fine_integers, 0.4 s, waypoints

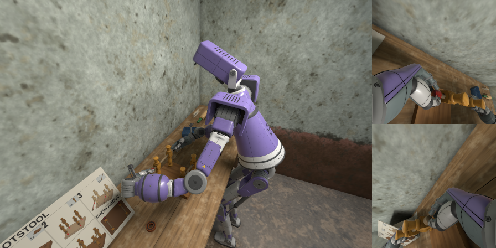R 399 133 887, 6 100 0, 80 -5 -59, 8, tips 15 35 124, 23 58 125, 6 58 125, -10 41 66. L 416 365 890, -23 -94 -27, -80 3 59, 17, tips 15 -30 124, 24 -61 125, 7 -63 126, -10 -43 56. Base. Camera -93 870 1583, 41 -76 -50, -89 -45 -4
39858,13313,88688,-14709,-6918,-7767,814,1474,3502,12439,2329,5818,12512,615,5815,12516,-1042,4056,6647,41574,36472,89025,15703,-10132,4662,1731,1520,-3007,12437,2400,-6150,12505,665,-6326,12567,-1002,-4286,5573,0,0,0

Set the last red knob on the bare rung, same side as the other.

39889,14121,88694,-14713,-6919,-7770,797,1450,3524,12399,2329,5836,12518,603,5847,12497,-1043,4070,6561,41519,35535,89104,15794,-10132,4650,162,1602,-4140,12132,2300,-5683,12369,635,-5604,12265,-998,-4215,5625,6,-4,0
